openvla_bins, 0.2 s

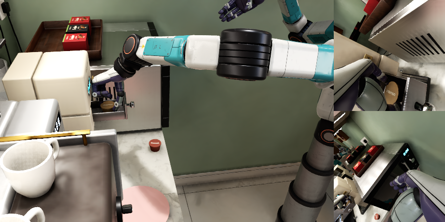R 249 -374 1127, -54 71 -45, -69 -6 73, 93, tips 15 -10 122, 21 103 119, 4 105 123, -13 105 119, -28 101 98. L -184 -19 936, -14 92 36, 88 28 -39, 20, tips 15 -19 122, 15 -73 123, 6 -34 82, -8 -30 74, -17 -31 65. Camera 749, 1 -83 -56

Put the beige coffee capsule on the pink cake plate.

128 128 128 128 128 128 255 128 128 128 128 128 128 128 128 128 128 128 128 128 128 128 129 124 125 128 128 128 9 128 128 128 128 128 128 128 128 126 128 128 127 128 129 126
